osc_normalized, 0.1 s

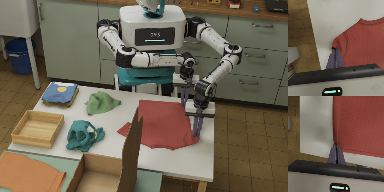R 333 135 15, 0 3 -100, -23 -97 -3, 4. L 568 140 16, 1 0 -100, -24 -97 -1, 4. Base. Camera 1820 -330 1184, -79 14 -59, 14 99 3

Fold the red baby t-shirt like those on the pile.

[0.000, -0.003, 0.014, 0.051, -0.011, -0.005, 0.91, -0.004, -0.011, 0.040, 0.016, -0.018, 0.014, 0.90, 0.000, 0.000, 0.000]
